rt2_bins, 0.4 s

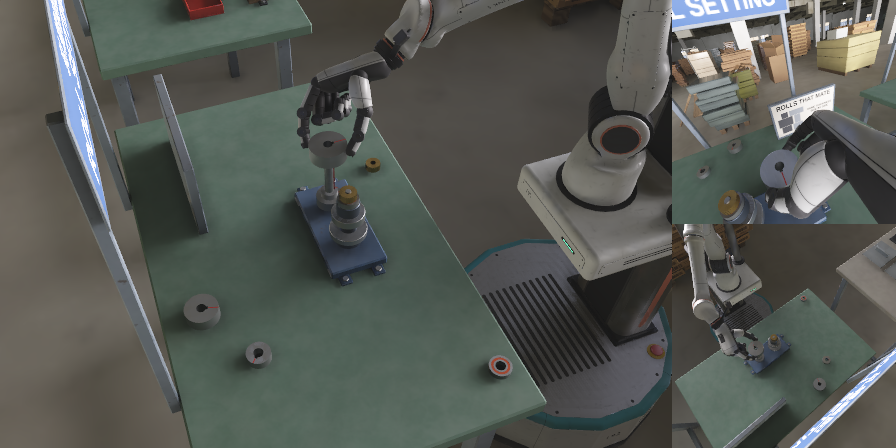R 622 -149 197, 41 57 -71, 81 -59 -1, 45, tips 21 21 177, 21 112 178, 9 64 88, -15 61 79, -31 60 72. Base. Camera 934 808 1111, -21 -62 -76, -94 34 -2

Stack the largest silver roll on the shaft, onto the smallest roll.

0 128 129 103 128 128 128 199 128 128 128 128 128 128 128 128 128 128 128 128 128 128 128 128 128 128
